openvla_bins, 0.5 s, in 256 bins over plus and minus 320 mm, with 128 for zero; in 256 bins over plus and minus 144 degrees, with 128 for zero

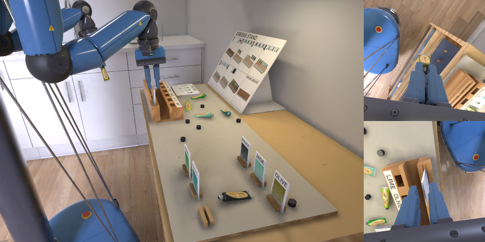R -98 -126 839, 6 89 46, -97 16 -17, 19. L -358 -253 1083, 19 86 48, 81 -41 42, 8. Base. Camera 387, -3 -90 -43

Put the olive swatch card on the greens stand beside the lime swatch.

149 129 93 129 130 125 64 128 128 128 128 128 128 0 128 128 128
